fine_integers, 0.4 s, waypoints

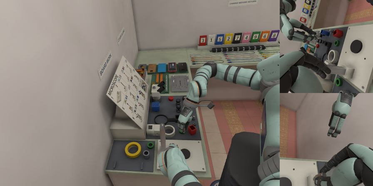R 406 52 1011, -1 0 -100, 39 92 0, 1, tips 13 30 105, 14 49 105, 5 38 53. L 428 219 1002, 36 -1 -93, -4 100 -3, 40, tips 13 -13 104, 17 -66 106, 4 -66 105. Base. Camera 275 596 1681, 42 -66 -62, -88 -45 -12
40599,5216,101052,-6239,-30696,18,95,1310,3004,10456,1373,4937,10540,522,3780,5291,42790,21927,100212,-598,27718,-296,4018,1257,-1292,10428,1748,-6559,10567,375,-6583,10528,0,0,0

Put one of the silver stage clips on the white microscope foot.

40824,9968,97477,-10934,-29446,26,40,1384,3842,10135,1521,4029,10249,520,3785,5287,42786,21932,100226,-595,27711,-296,4009,1248,-1245,10500,1751,-6538,10565,397,-6597,10527,4,-4,-4
